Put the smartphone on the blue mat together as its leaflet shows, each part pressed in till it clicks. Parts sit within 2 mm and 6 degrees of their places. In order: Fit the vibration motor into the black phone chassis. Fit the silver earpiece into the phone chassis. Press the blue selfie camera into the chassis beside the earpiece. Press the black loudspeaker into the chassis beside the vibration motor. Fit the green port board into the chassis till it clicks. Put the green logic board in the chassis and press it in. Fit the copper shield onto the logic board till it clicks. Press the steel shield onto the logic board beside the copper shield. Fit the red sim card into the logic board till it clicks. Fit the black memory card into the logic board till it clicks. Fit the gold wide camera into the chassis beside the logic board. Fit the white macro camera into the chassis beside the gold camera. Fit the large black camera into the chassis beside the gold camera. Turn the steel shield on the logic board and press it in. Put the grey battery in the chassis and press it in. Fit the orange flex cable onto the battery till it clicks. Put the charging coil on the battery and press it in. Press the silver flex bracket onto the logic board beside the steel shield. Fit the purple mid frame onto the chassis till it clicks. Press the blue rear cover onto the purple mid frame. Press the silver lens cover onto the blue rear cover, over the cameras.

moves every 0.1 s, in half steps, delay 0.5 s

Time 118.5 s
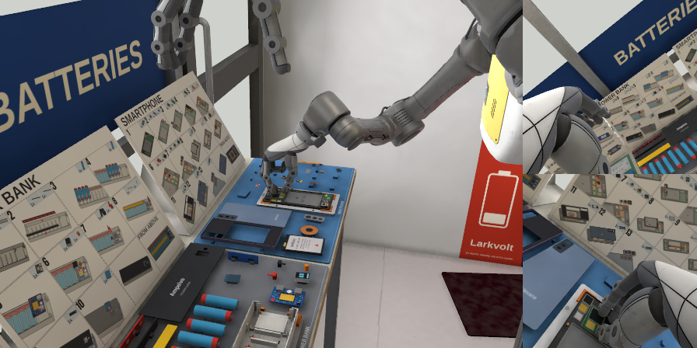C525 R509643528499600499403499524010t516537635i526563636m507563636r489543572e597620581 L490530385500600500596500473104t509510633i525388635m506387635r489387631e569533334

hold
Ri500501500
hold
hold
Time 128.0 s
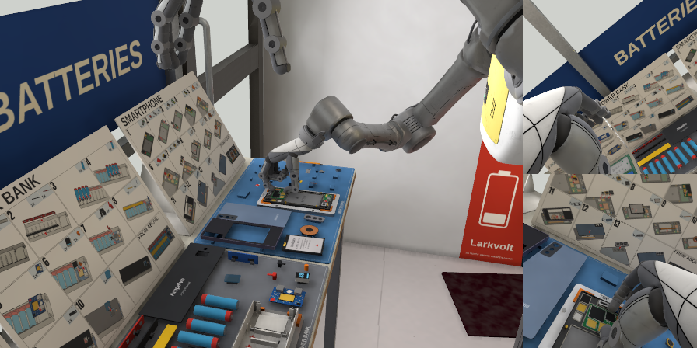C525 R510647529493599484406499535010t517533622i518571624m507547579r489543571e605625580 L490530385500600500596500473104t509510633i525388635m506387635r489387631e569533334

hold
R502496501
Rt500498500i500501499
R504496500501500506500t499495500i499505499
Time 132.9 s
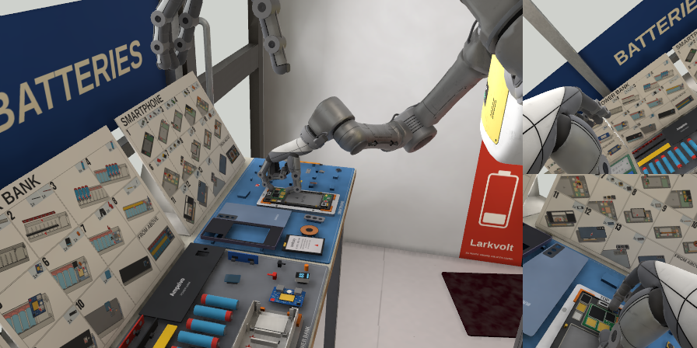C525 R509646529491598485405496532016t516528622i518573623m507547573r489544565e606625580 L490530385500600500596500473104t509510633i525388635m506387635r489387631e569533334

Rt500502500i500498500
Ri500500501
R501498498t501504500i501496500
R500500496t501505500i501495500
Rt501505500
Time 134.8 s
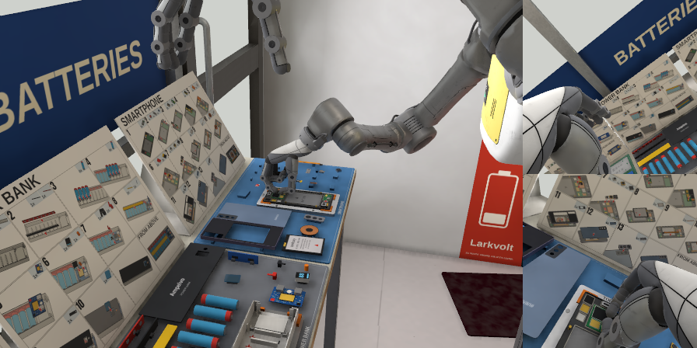C525 R509647528491598484405497532000t518543621i519560622m507547577r489544569e605625579 L490530385500600500596500473104t509510633i525388635m506387635r489387631e569533334

hold
hold
R504514500
R504508500t499497502i499503502m500500502r500499503
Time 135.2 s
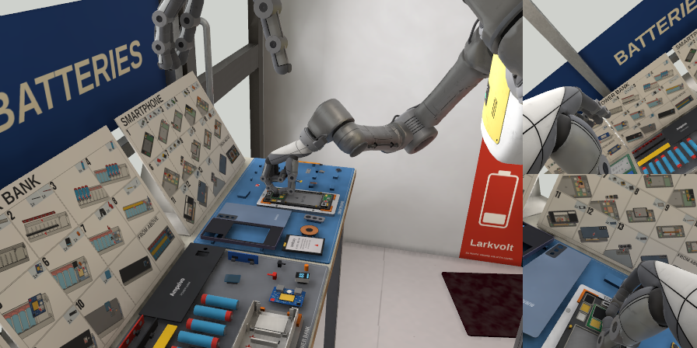C525 R509647528491598484405496532000t519543620i520559621m507547574r489544566e606625579 L490530385500600500596500473104t509510633i525388635m506387635r489387631e569533334

R504500500t499494502i499505502m500498504r500499506
R506492502t499493502i499506502m500499505r500499506
R513478509t498489502i498510502m500499504e496490514
R523468520t499491501i499508501
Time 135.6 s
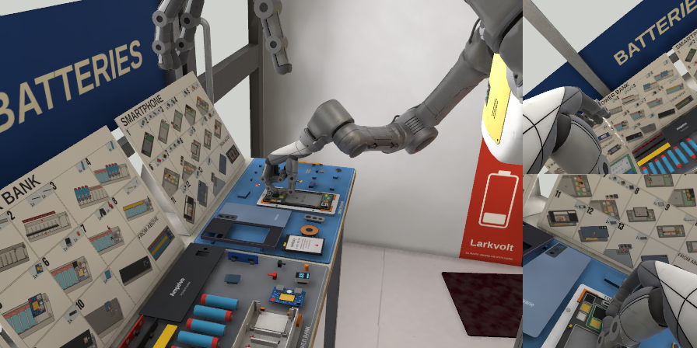C525 R509648528491598484405496532000t519543620i520559621m507548573r489545565e606625579 L490530385500600500596500473104t509510633i525388635m506387635r489387631e569533334

R541474536t499495501i499504501m499500502
R558488550t500499500i500501500m499501502
R570496562501500498500
R571498563m500501501
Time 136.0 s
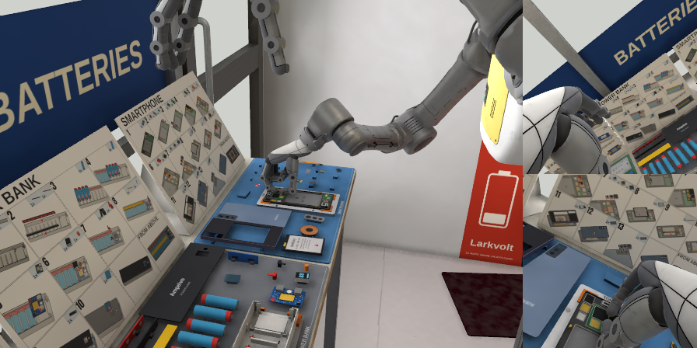C525 R509647528492598484405497532001t518538622i519564623m507546577r489543570e605625579 L490530385500600500596500473104t509510633i525388635m506387635r489387631e569533334

R566500557499500497500
R555502547e562482540
R541506536
R529508526
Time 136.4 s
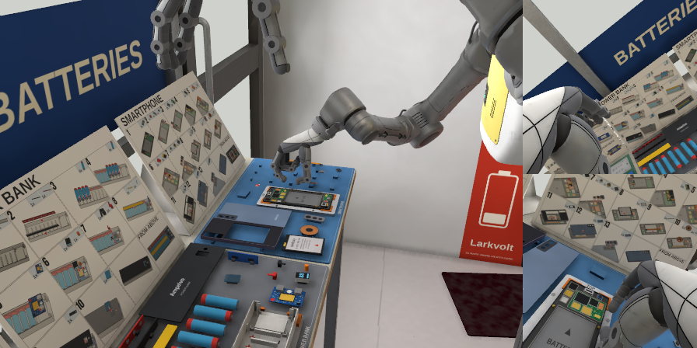C525 R519642537491598484405497532010t517532622i518570624m506546580r489543571e612624586 L490530385500600500596500473104t509510633i525388635m506387635r489387631e569533334

R515508514
hold
R503500502
hold
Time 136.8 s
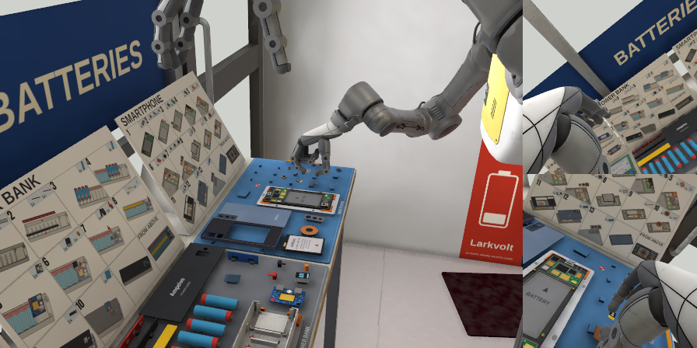C525 R531643548492598484405498532010t517532622i518570624m507547580r489543571e628621595 L490530385500600500596500473104t509510633i525388635m506387635r489387631e569533334

R502500501497500501500
R501502498486500503500
R502504497477500506500
R502504497470500509500
R502506497467500510500
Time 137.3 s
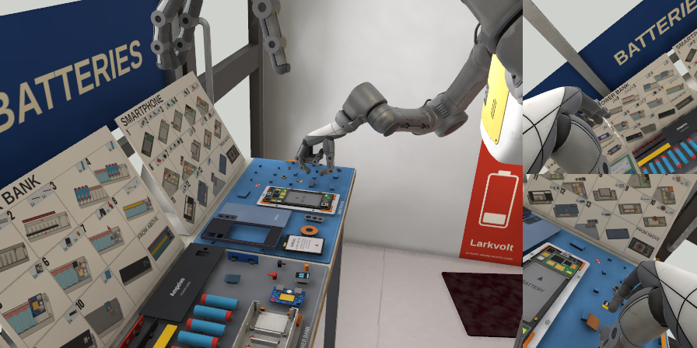C525 R534644550492598484405498532010t517532622i518570624m507547580r489543571e633620597 L490530385500600500596500473104t509510633i525388635m506387635r489387631e569533334

R499506497467500510500
R499508497467500510500
R500510496470498509500
R502512497473498509500
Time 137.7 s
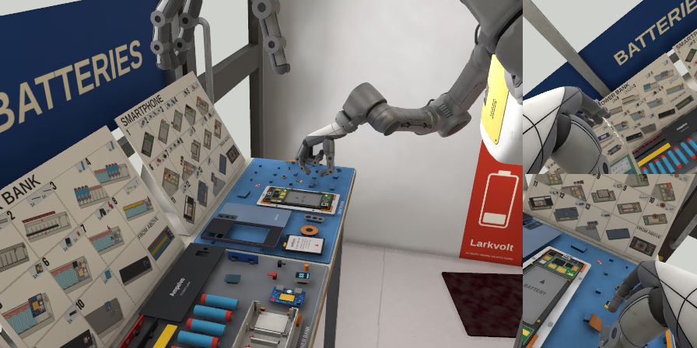C525 R534644549491597476405499532010t517532622i518570624m507547580r489543571e636620597 L490530385500600500596500473104t509510633i525388635m506387635r489387631e569533334

R501510498481500507500
R502510501
R503508499
R503508499
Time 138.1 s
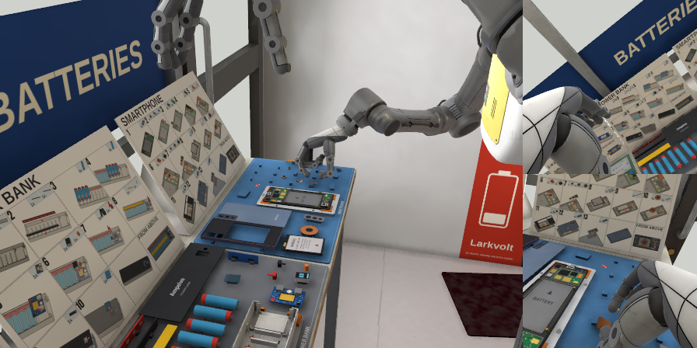C525 R533646547485588454405500532010t517532622i518570624m507547580r489543571e645621597 L490530385500600500596500473104t509510633i525388635m506387635r489387631e569533334

hold
hold
R503500502t500502500i500498500
Rt501505500i500495500
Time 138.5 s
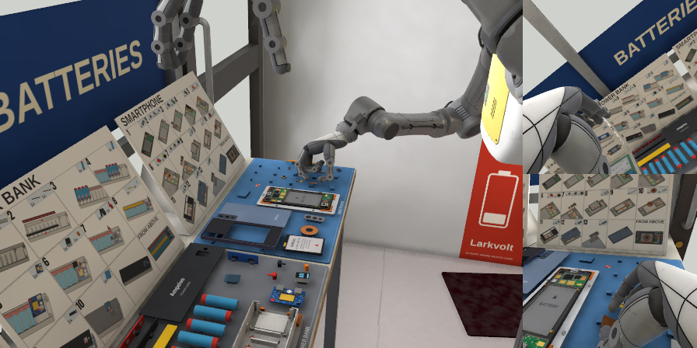C525 R533648546482580443405500531010t517532622i518570624m507547580r489543571e650621596 L490530385500600500596500473104t509510633i525388635m506387635r489387631e569533334

hold
Rt501505500i501495500
Rt500501500i500497500
Rt500502499i500497498m500500499r500500499
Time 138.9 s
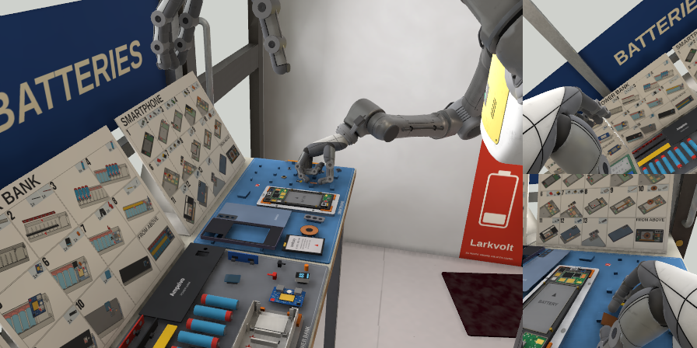C525 R533649546481580443405500531010t517532622i518570624m507547580r489543571e650621595 L490530385500600500596500473104t509510633i525388635m506387635r489387631e569533334

Rt500502499i500497498m500500497r500500497
Rt500504499i501495498m500500496
Rr500500497
R502498501i500497499m500500497r500500497
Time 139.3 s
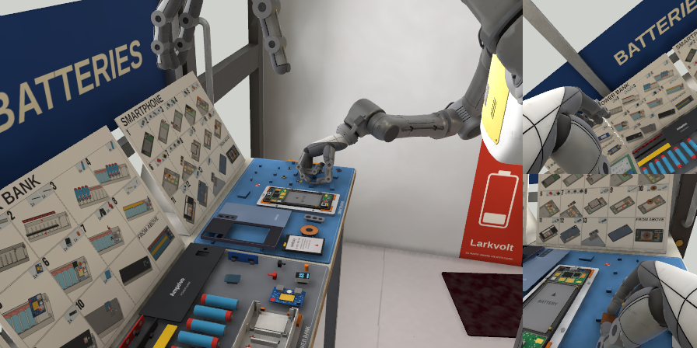C525 R533649546481580443405500532003t517537622i518566624m507547580r489543571e650621595 L490530385500600500596500473104t509510633i525388635m506387635r489387631e569533334

R503496499m500500497r500501498
R503494499r500501498
R503492499503500499500
R501490498514500497500
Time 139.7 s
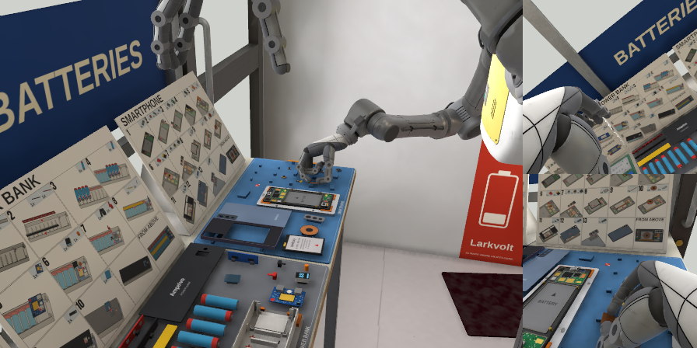C525 R533649546481580443405500532002t518538622i519565623m507547577r489543568e650621595 L490530385500600500596500473104t509510633i525388635m506387635r489387631e569533334

R499490497523500494500e465498506
R499488497530500491500
R499490497531500492500
R500488496531500492500
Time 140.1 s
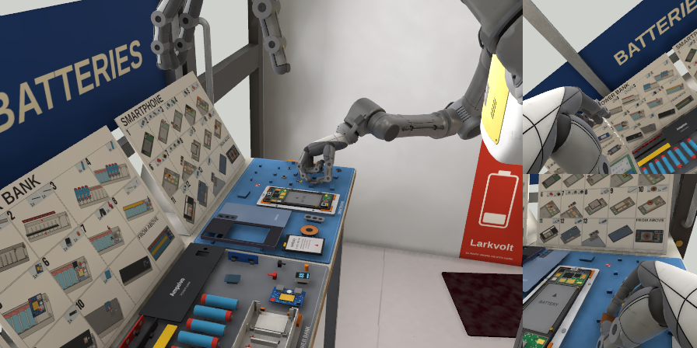C525 R533648546481580443405500532002t518538622i518565624m507547574r489544565e650621595 L490530385500600500596500473104t509510633i525388635m506387635r489387631e569533334

R500490496531500492500
R500490496530500491500i501497499
R500490496527498491500
R501494498518498495500m500500499
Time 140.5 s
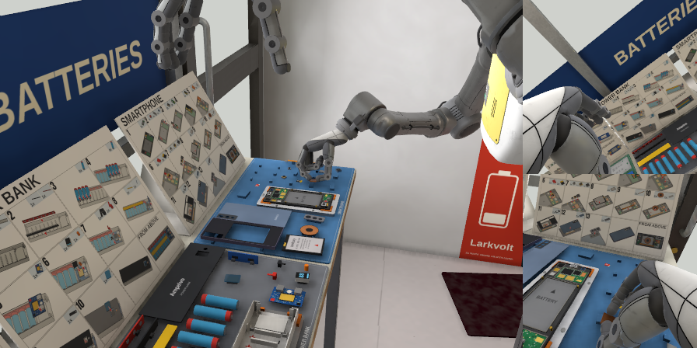C525 R533647546486590458405500532001t518539622i519565623m507547573r489544565e644621596 L490530385500600500596500473104t509510633i525388635m506387635r489387631e569533334

R502498501508500498500i500497499
R503498502
hold
hold
